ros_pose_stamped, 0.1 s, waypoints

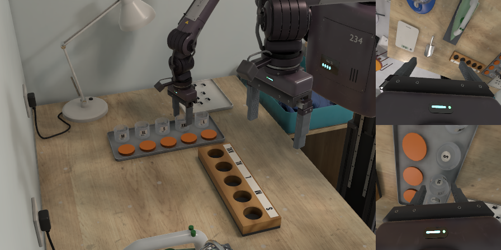R 279 -512 851, 0 0 -100, 0 -100 0, 64. L 558 179 1269, 0 0 -100, 0 -100 0, 110. Base. Camera 1148 722 1774, -49 -68 -53, -81 59 -1
right_pose: {position: {x: 0.2785, y: -0.5120, z: 0.8514}, orientation: {x: -1.000, y: 0.001, z: -0.001, w: 0.002}}
right_gripper: {position: 0.0638}
left_pose: {position: {x: 0.5576, y: 0.1788, z: 1.2695}, orientation: {x: -1.000, y: 0.000, z: -0.001, w: 0.000}}
left_gripper: {position: 0.1100}
base: {forward: 0.0000, left: 0.0000, turn_left: 0.000}

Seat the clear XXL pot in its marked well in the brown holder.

right_pose: {position: {x: 0.2781, y: -0.5123, z: 0.8509}, orientation: {x: -1.000, y: 0.000, z: 0.000, w: 0.000}}
right_gripper: {position: 0.0487}
left_pose: {position: {x: 0.5575, y: 0.1785, z: 1.2695}, orientation: {x: -1.000, y: 0.000, z: -0.002, w: 0.000}}
base: {forward: 0.0001, left: 0.0001, turn_left: 0.000}
